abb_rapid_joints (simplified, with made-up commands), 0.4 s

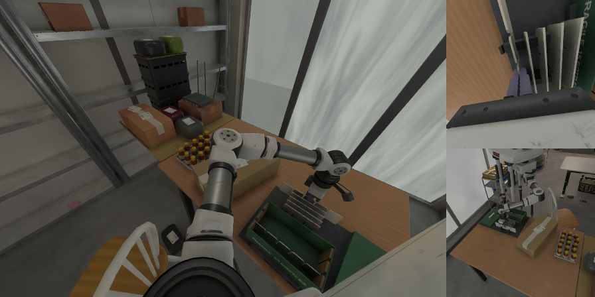R joints 20 95 99 99 86 80 35, 430 -486 93, 0 0 -100, -45 89 0, 2. Torso joints 619. Base. Head -21 41. Camera 249 -29 668, 70 -26 -66, -35 -94 0
MoveAbsJ [20.1,95.2,99.3,98.5,86.1,80.1,35.3], v10, fine, tool0;
g_MoveTo 1.7;
Set_torso [619.0];
Set_base [0.0,0.0,0.0];
Set_head [-20.5,41.3];

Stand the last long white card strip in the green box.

MoveAbsJ [19.8,96.5,97.9,98.8,84.6,81.4,35.4], v30, fine, tool0;
g_MoveTo 0.0;
Set_base [-0.2,0.1,0.0];
Set_head [-20.4,41.4];
